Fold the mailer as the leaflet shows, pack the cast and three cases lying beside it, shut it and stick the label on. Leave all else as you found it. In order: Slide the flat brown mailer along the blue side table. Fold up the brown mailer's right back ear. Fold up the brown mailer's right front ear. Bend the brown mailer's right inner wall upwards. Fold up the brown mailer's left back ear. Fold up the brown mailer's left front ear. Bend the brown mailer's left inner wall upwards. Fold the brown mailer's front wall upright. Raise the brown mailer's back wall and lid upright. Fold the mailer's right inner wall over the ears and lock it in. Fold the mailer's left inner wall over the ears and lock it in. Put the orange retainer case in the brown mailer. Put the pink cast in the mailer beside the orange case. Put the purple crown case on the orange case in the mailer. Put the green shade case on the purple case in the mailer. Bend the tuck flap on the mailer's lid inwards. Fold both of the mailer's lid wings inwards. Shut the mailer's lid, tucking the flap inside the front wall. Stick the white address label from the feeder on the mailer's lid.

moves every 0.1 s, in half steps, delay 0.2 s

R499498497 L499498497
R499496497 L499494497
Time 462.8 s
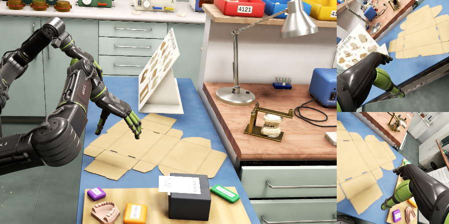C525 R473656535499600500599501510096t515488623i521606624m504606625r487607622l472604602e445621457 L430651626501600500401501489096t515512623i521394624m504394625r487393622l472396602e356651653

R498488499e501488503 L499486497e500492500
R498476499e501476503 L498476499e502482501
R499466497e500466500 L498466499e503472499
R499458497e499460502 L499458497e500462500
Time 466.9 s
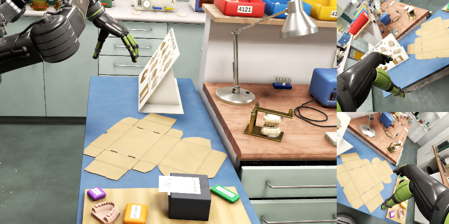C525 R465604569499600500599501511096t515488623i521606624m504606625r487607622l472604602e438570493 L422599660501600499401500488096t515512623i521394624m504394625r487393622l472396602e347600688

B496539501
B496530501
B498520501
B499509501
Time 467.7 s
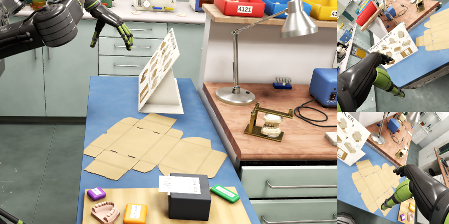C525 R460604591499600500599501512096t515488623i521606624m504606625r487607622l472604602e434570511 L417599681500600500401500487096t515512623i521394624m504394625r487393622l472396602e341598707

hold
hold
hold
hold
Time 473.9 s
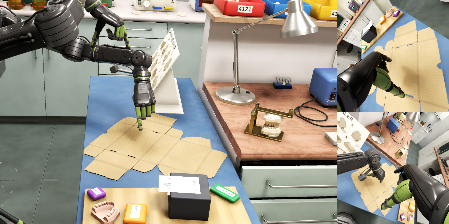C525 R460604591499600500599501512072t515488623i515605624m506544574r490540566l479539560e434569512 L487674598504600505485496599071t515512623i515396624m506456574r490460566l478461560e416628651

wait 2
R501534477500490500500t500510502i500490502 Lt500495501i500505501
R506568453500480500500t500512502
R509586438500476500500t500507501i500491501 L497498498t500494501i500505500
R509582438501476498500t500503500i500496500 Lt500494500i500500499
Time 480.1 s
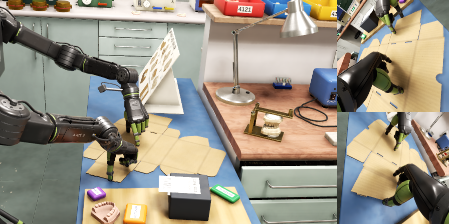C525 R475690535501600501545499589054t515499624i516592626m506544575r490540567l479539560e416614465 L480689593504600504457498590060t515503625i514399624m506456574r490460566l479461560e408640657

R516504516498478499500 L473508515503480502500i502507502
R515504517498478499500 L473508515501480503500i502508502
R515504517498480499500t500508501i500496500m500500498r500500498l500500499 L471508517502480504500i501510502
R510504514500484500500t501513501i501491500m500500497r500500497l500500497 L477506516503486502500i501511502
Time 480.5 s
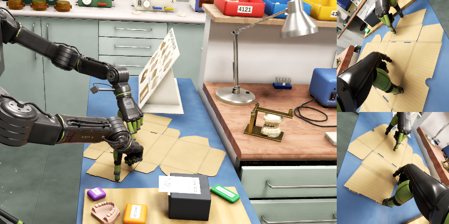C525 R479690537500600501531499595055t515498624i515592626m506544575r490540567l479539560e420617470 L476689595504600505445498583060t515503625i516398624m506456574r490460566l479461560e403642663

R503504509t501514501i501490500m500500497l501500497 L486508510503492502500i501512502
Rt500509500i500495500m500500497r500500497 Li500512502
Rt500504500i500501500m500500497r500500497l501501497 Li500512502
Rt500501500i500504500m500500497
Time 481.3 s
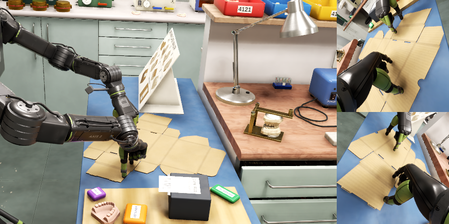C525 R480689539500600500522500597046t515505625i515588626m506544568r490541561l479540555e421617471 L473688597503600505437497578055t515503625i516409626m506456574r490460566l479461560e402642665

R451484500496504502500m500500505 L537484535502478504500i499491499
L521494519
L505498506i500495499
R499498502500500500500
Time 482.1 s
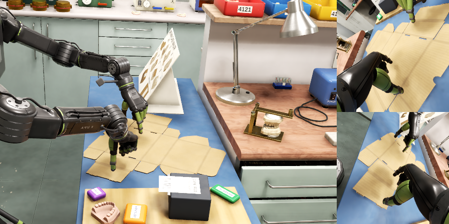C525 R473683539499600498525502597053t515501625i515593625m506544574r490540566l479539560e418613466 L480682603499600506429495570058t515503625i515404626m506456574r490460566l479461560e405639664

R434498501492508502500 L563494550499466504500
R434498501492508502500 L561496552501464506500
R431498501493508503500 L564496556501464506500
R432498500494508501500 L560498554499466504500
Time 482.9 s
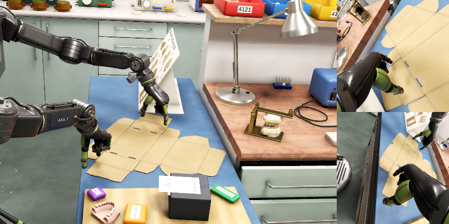C525 R447684539497599489535511593053t515501625i515593625m506544574r490540566l479539560e409610457 L505682624489599503405488530058t515503625i515404626m506456574r490460566l479461560e415630653

R491516503 L504516505
hold
L497498501
hold
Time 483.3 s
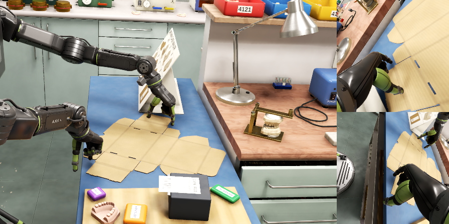C525 R445687539496599489536512593053t515501625i515593625m506544574r490540566l479539560e409611457 L507685626487599503404487526058t515503625i515404626m506456574r490460566l479461560e417629650

hold
hold
R500504500 L496504502
R502510501 L495508504
R502512501 L495510504
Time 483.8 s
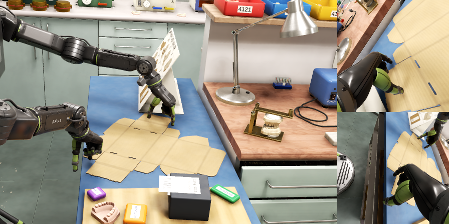C525 R445687539496599489536512593053t515501625i515593625m506544574r490540566l479539560e409611457 L507685626488599503404487526058t515503625i515404626m506456574r490460566l479461560e417630650

R502510501 L497510505
hold
R498502499 L496504502
hold
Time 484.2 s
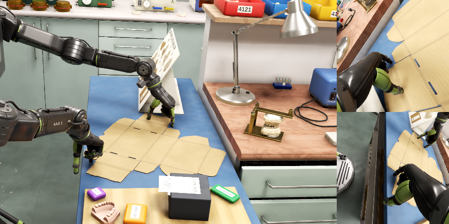C525 R445689539496599489536512593052t515501625i515592625m506544574r490540566l479539560e410612458 L507688626488599503404488526057t515503625i515404626m506456574r490460566l479461560e416631649

hold
R501502498i499501501 L494502501
R506502499 L490502500
R511502495i499502500 L483502500500502500500
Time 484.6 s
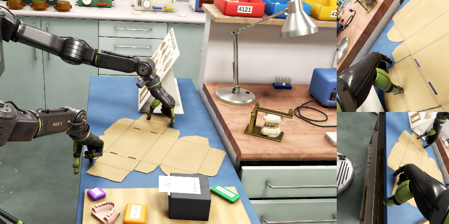C525 R445689539496599490535511593052t515501625i516592626m506544574r490540566l479539560e410612458 L507688626489599503404488526058t515503625i515403625m506456574r490460566l479461560e416631650

R512500486 L474500499500506500500i500502500
R513500477 L470500501501508503500
R512498472 L468500505501510503500
R509498472 L468500507500510500500i500503500
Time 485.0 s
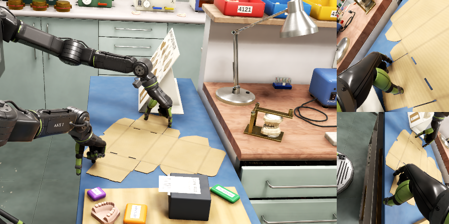C525 R448689536496599489536511593054t515501625i515595625m506544574r490540566l479539560e409611457 L503688626489599503405488529058t515503625i515402625m506456574r490460566l479461560e413633654

R509498477i499498500 L468498512500510500500i501503500
R507498483 L468498515501512503500i501503500
R506498487i500498500 L470498516501512503500
R507498490i500498500 L470498516499510502500i500502501
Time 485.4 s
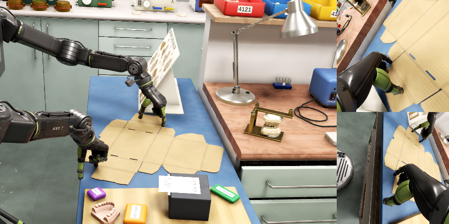C525 R450689531496599489536512593053t515501625i514594625m506544574r490540566l479539560e407611456 L497688628489599505408488537057t515503625i515404625m506456574r490460566l479461560e409636661

R507498490 L470498518500510500500i500501501
R506500492i500499500 L470500518500510500500
R505500496 L472500520500508500500
R506500499 L473498518499508502500
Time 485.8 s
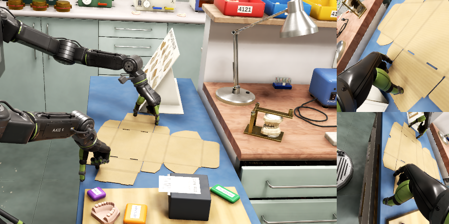C525 R452689529496599489536512593053t515501625i515593625m506544574r490540566l479539560e406610455 L491688632490599505411488544057t515503625i515404625m506456574r490460566l479461560e404637667

R507500500 L473498518499508502500
R507500500 L473498518500508500500
R506500502 L472498520500510500500
R506500502 L472500520500510500500
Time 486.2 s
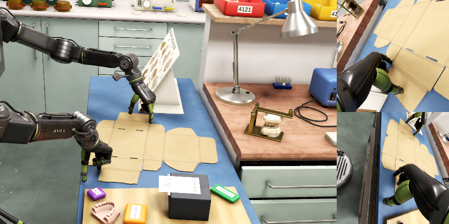C525 R454689529496599489536512593052t515501625i515592625m506544574r490540566l479539560e407611456 L485688636490599506414488550057t515503625i515404625m506456574r490460566l479461560e400638672

R508500503i500501500 L474500521499508502500
R507500505 L475498519499508502500
R507500505i500502500 L473498518502508501500
R505500503 L478500514502506501500
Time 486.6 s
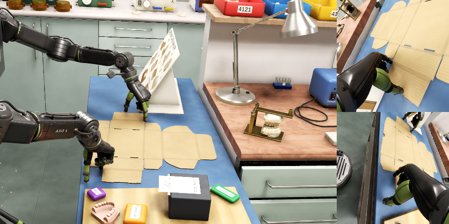C525 R455689529496599489536512593052t515501625i515591625m506544574r490540566l479539560e408611457 L479688640490599506418488555057t515503625i515404625m506456574r490460566l479461560e395638677

Ri500503500 L488500506500504500500
Li500501500
Li500501500
hold
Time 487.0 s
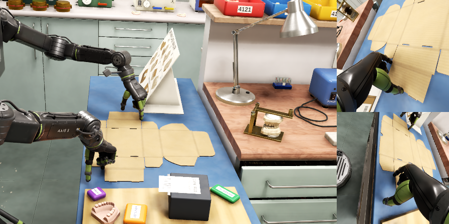C525 R456689530496599489536512593052t515501625i515592626m506544574r490540566l479539560e409611457 L478688641490599507419488557057t515503625i515404625m506456574r490460566l479461560e393638679

R497492501t500505498i499493493 L499490502
R496474499t500509491i499490487 L501474503
R502462501t500511485i501487483 L501464496500502500500
R514466507504498498500t501510484i502490488 L499466480498504499500i500499500
R535478517507496497500t501511489i502490494 L496476461499508497500
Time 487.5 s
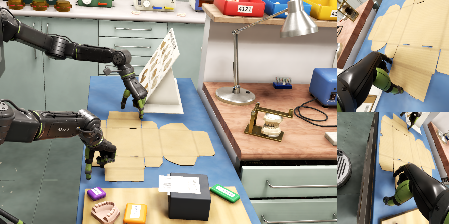C525 R456686530496599489536512593040t515508620i515582616m506544574r490540566l479539560e408609456 L478685642490599507419488557057t515503625i515405625m506456574r490460566l479461560e394637679

R557488527509494497500t500506497i499500500 L492486441499512497500
R568494532512492496500t500510497i501493497m500500498r500500498l500500498 L490494433499514497500
R569496533514492497500t500504500i500496500m499500500r499500500l500501500 L490494430499514494500
R568496532512492496500t501502499m500500501r500500501l500500501e538516543 L487494430499514494500
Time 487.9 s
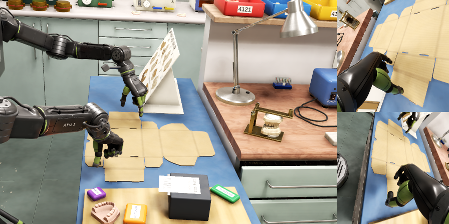C525 R465683534498600494533506594025t516519607i516574608m506544574r490540566l479539559e414611461 L477681632492599507423489563058t515503625i515404625m506456574r490460566l479461560e396637677

R568496532513492495500t501500500m500500501r500500501l500500501 L485494429499514494500
R569494533513492495500 L487494430498514496500
R569496533513492495500t500506498i501493497m500500498r500500498l500500499 L488494429498514496500
R563500529511494495500t500501500i500500499m501500500r500500499l501500500 L490496437498512496500
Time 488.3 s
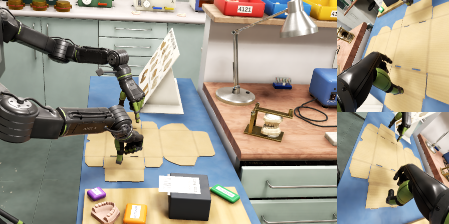C525 R483682542500600505526495596018t517524606i517569608m506544574r490540566l478539560e422616472 L475680615497600507431493572058t515503625i515404625m506456574r490460566l479461560e399640672

R553506522508496496500i500501500m500500501r500500501 L491500446498510496500
R541508514m500500501r500500501 L491504457499508497500
R530514509501502498500 L491508467499508497500
R524518507501504498500 L493510471499506497500
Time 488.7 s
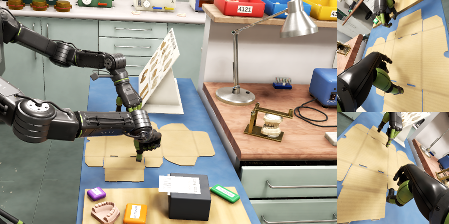C525 R495684547502599511523488597016t517525606i517569607m506543574r490540566l479539560e428621483 L474680603500600507436495577058t515503625i515404625m506456574r490460566l479461560e401642666

R523520506501504498500 L495510475499506497500
R517514504 L495508482
R508506503500502500500 L497504493
hold
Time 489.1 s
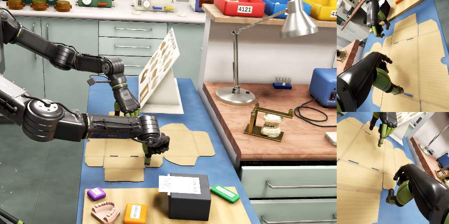C525 R500688548503599512525488596017t517525606i517569607m506543574r490540566l479539560e430624490 L473682598502600506440496580058t515503625i515404625m506456574r490460566l479461560e402643664

hold
L497496501
hold
hold
R497496498
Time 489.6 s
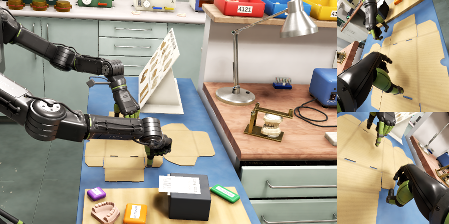C525 R501688548503599512525488596017t517525606i517569607m506543574r490540566l479539560e430624490 L473683597502600506440496580058t515503625i515404625m506456574r490460566l479461560e402643663

hold
hold
hold
L497508501
L497520498
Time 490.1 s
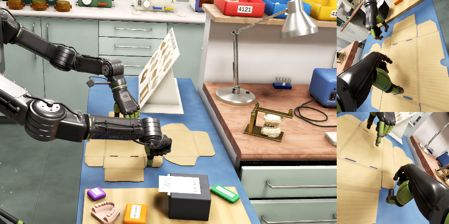C525 R501688548503599512525488596017t517525606i517569607m506543574r490540566l479539560e430624490 L473683597502600506440496580058t515503625i515404625m506456574r490460566l479461560e402643663

L497526498
L497522498
L497512498
hold
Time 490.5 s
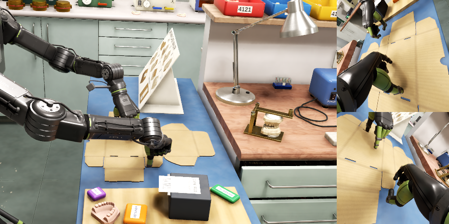C525 R501688548503599512525488596017t517525606i517569607m506543574r490540566l479539560e430624490 L473688597502600506440496580058t515503625i515404625m506456574r490460566l479461560e401645663

L497500501
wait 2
L497506501
L497512501
L497516501i501499500
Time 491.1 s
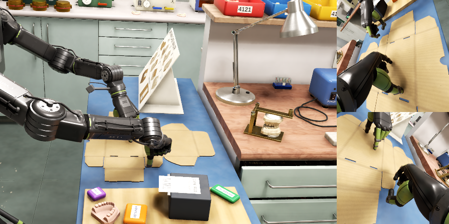C525 R501688548503599512525488596017t517525606i517569607m506543574r490540566l479539560e430624490 L473688596502600506440497580057t515503625i515404625m506456574r490460566l479461560e401645662

L498522503
L498528503
L496532502
L496534502i501497500
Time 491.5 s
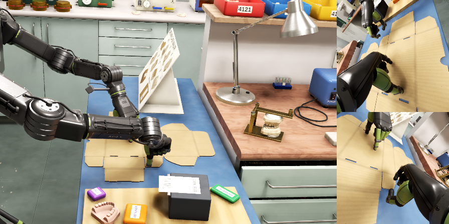C525 R500688548503599512525488596017t517525606i517569607m506543574r490540566l479539560e430624490 L473689596504600503440500580057t515503625i515406626m506456574r490460566l479461560e400646663

L496536502
Li501495500
Lt499499500i501494499
hold
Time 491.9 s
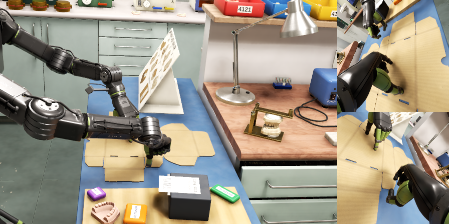C525 R500688548503599512525488596017t517525606i517569607m506543574r490540566l479539560e430624491 L473689596505600502440501580057t515504624i515407626m506456574r490460566l479461560e400646662

Lt500498500i501495499
R503504499 Lt500492501i501503501m500500499r500500498l500500499
R506518502 L495538504t500488501i501507501m500500497r500500497l501500497
R509530504 L495540504t500491501i500505500
R508524503 Lt500492501i500503500m500500497r500500497l501499497
R504510501498500499500 Lt500494501i500501500m500500497r500500497l500500497
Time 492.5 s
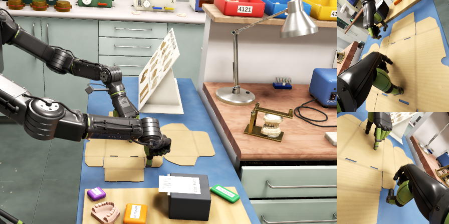C525 R501690548503599512525488596017t517525606i517569607m506543574r490540566l479539560e430626493 L473689596505600502440501580056t515503624i515407626m507456573r491460564l479461558e400647662

Lt500495501i501500501m500500497l500499498
Lt500496500i501499500r499499499
Lt500497500i501498500m499500500l500500501
Lt500498500m500500501r500500501
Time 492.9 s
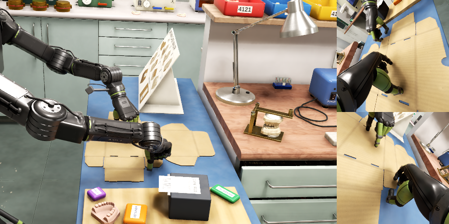C525 R501692548504599511525488596017t517525606i517569607m506543574r490540566l479539560e430627494 L473689596505600502440501580055t515503624i514408626m507456569r490460561l479460555e400646662

R504502501 Li501498500m500500502r500500502l500500502
R507502500 Lm500500502
Li501497500m500500502r500500502l500500502
hold
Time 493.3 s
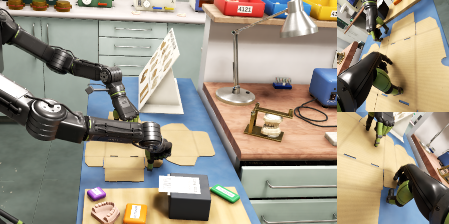C525 R502693548504599511525488596017t517525606i517569607m506543574r490540566l479539560e431627495 L473689596505600502440501580056t515503624i514408625m506456571r490459563l478460557e400646662

R502502501 Lm500500501
Lt500499500m500500501r500500501
hold
R503506499 Lm500500501
R502510501e502498504 Lt500499501
R500512500
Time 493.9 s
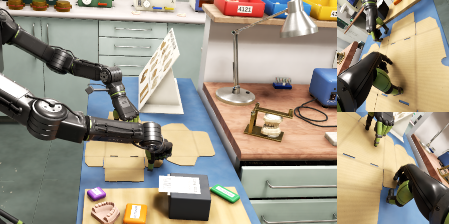C525 R502693548504599511525488596017t517525606i517569607m506543574r490540566l479539560e431627495 L473689596505600502440501580056t515503624i514408625m506456572r490459565l478460558e400647662

R500512500 Ll501500501
R500512500
R502512501502500501500
R502500501500500500500
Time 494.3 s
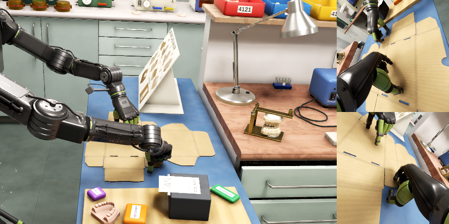C525 R501695548504599511525488596017t517525606i517569607m506543574r490540566l479539560e431627496 L473689596505600503440501580056t515503625i514408626m506456573r490459565l479461558e400646662

R502500501
Rt500499501
hold
hold
